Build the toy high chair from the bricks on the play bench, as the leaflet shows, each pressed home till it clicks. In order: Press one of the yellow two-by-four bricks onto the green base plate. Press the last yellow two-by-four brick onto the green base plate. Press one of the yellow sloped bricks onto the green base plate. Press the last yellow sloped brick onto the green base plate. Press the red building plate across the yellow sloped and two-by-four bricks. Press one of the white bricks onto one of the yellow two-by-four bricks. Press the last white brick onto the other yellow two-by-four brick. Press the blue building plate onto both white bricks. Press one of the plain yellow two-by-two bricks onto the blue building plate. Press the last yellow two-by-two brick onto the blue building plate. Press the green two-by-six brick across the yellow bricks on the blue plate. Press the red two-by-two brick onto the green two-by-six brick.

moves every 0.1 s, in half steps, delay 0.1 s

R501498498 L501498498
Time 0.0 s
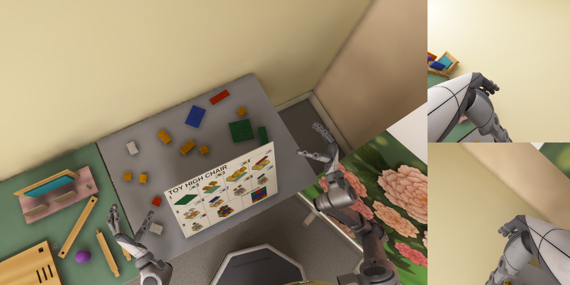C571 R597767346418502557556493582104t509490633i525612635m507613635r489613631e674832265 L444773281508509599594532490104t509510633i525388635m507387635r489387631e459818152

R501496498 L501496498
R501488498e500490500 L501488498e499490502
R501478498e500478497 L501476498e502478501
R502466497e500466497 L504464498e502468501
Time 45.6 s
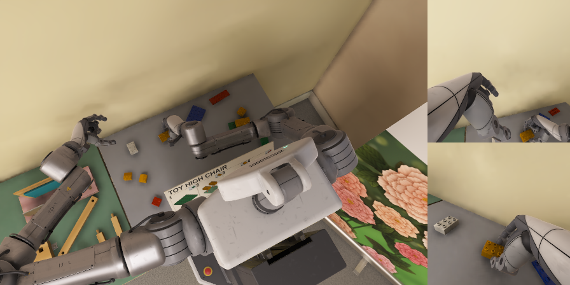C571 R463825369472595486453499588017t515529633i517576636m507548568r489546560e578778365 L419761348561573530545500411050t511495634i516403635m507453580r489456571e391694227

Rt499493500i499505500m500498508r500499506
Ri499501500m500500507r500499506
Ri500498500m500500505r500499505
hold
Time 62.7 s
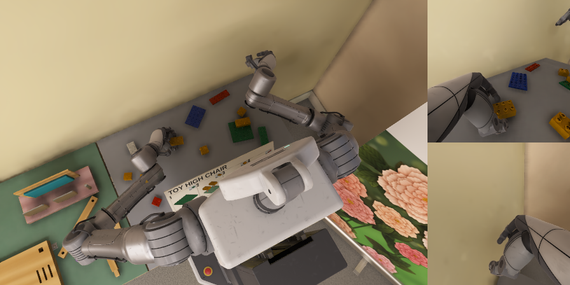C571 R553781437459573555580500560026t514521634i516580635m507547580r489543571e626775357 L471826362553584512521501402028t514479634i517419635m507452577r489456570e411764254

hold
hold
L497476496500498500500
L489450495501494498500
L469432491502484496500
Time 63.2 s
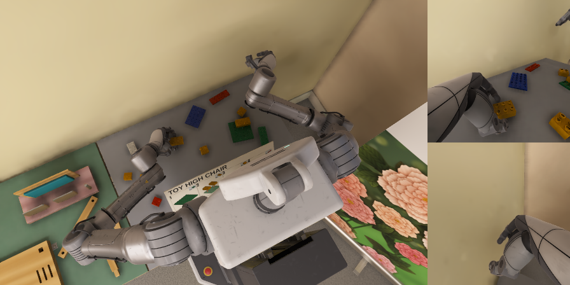C571 R553781437459573555580500560026t514521634i516580635m507547580r489543571e626775357 L471824362553584512522501402027t514479634i517419635m507453580r489457571e411764254

L453426487502472492500e486480457
L447428485503464490500e497488449
L447436485504462491500
L449442486504462491500
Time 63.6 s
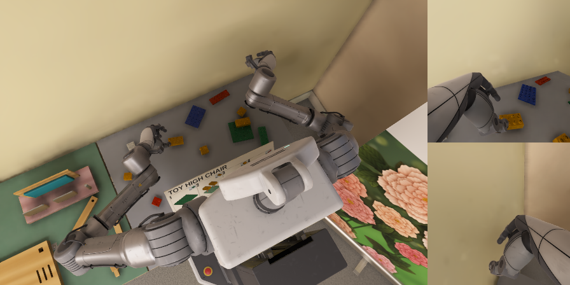C571 R553781437459573555580500560026t514521634i516580635m507547580r489543571e626775357 L463809361554581523539501408027t514479634i517419635m507453580r489457571e408760246

L448446487504462491500
L448446487506462492500
L446444487505462494500
L445442486505464494500
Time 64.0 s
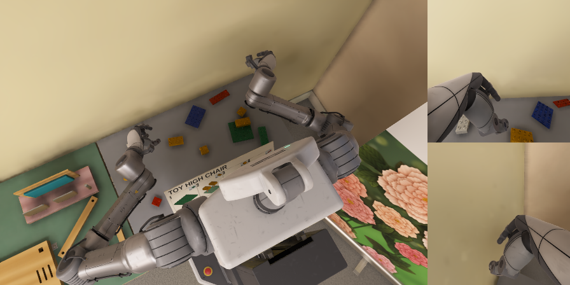C571 R553781437459573555580500560026t514521634i516580635m507547580r489543571e626775357 L451797359550577540562500422027t514479634i517419635m507453580r489457571e411761235

L443442485505468494500e501494476
L450450488504478497500e490482484
L463462493503490499500e484476492
L481480497e487484498
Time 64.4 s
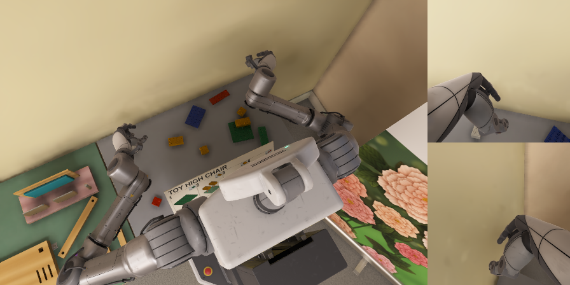C571 R553781437459573555580500560026t514521634i516580635m507547580r489543571e626775357 L439786357543573552577500437027t514479634i517419635m507453580r489457571e412760230

hold
hold
hold
R501502498 L503502499
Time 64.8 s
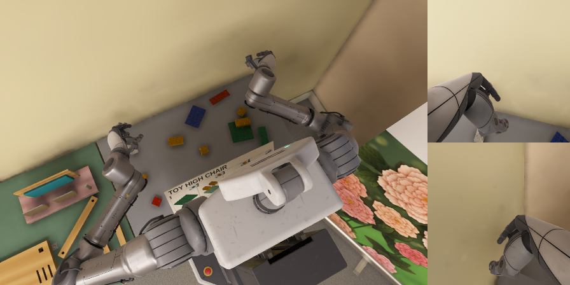C571 R553781437459573555580500560026t514521634i516580635m507547580r489543571e626775357 L437783357543573553578500438027t514479634i517419635m507453580r489457571e410757229

R501514498e497514501 L501514498e501516503
R501530498e497532501 L501530498e501532503
R501546498e498544499 L501544498e501546503
R503554499e499548497 L503552499e504550502
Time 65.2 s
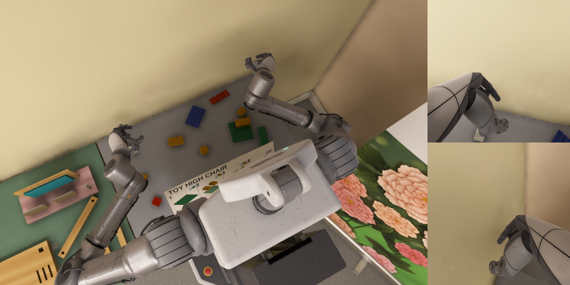C571 R553785437459573555580500560026t514521634i516580635m507547580r489543571e626778357 L437788356543573553578500438027t514479634i517419635m507453580r489457571e410761229

R503550499e499546497 L503550499e504550502
R501544498e497544501 L501544498e501546503
R501540498e496542503 L501540498e498542504
R501540498e498542504 L501540498e498542504
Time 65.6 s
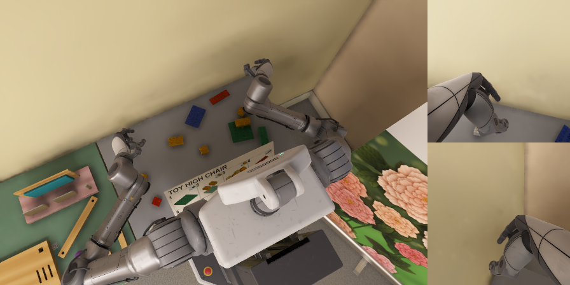C571 R553796437459573555580500560026t514521634i516580635m507547580r489543571e626788357 L437799357543573553578500438027t514479634i517419635m507453580r489457571e411771229

R503538499e498542504 L501538498e498542504
R503530499e496540507 L501530498e494538504
R501516498e496526507 L501516498e493524505
Le496508504
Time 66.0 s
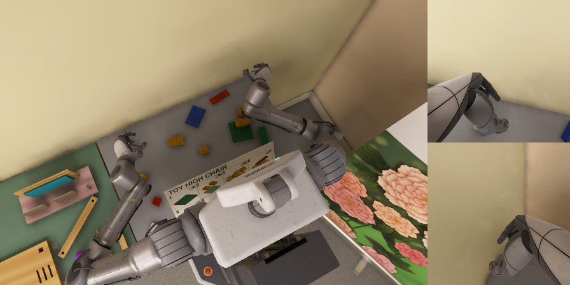C571 R553804437459573555580500560026t514521634i516580635m507547580r489543571e626797357 L437806356543573553578500438027t514479634i517419635m507453580r489457571e411780229

hold
hold
hold
L519494503t500501500i500499500
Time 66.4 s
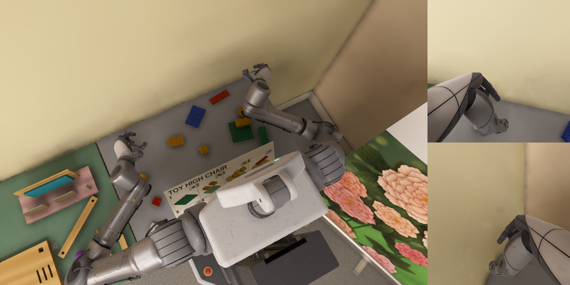C571 R553804437459573555580500560026t514521634i516580635m507547580r489543571e626798358 L437806356543573553578500438027t514479634i517419635m507453580r489457571e410781229

L538490505499504502500
L548496506499516502500
L549504509499528502500
L545506509499536502500
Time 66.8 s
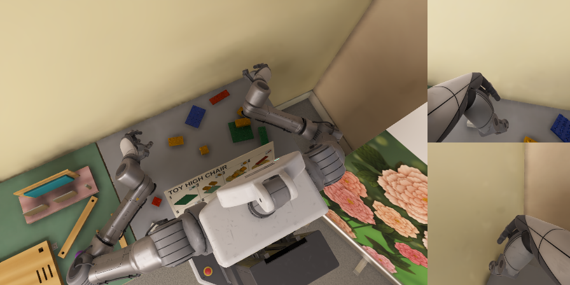C571 R553804437459573555580500560026t514521634i516580635m507547580r489543571e626798358 L444806358546574550573500432029t514480634i517418635m507453580r489457571e410782232

L540508509496538503500
L538508508496538503500e461452534
L538508510499538502500e461450538
L537510507499538502500e464454540
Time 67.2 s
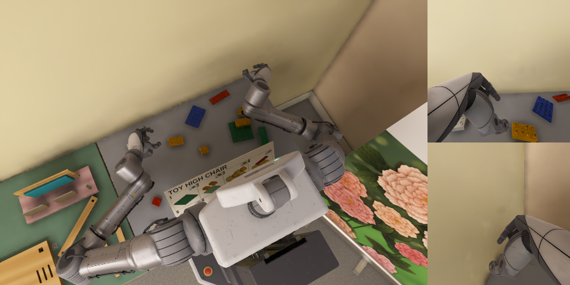C571 R553804437459573555580500560026t514521634i516580635m507547580r489543571e626798358 L453808359555576535553500415029t514480634i517418635m507453580r489457571e404776238

L537514507499538502500e470460546
L536518509499536502500
L536522509499532502500
L529524505499520502500
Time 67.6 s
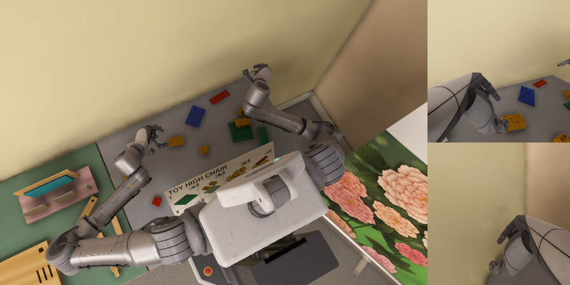C571 R553804437459573555580500560026t514521634i516580635m507547580r489543571e626798357 L461811361561577519529501404029t514480634i517418635m507453580r489457571e398768247

L521524504
L512518499500502500500
L507510499
hold
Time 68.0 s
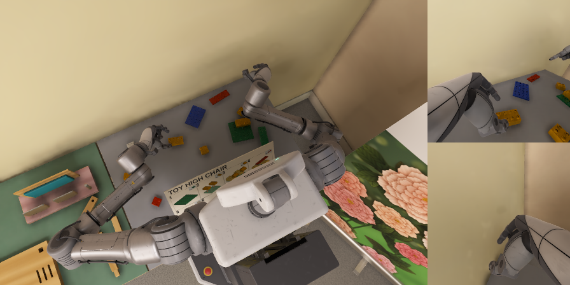C571 R553804437459573555580500560026t514521634i516580635m507547580r489543571e626798357 L465816361562577515523500403029t514480634i517418635m507453580r489457571e398769251

hold
hold
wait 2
L509512500500502500500
L517524502500506500500
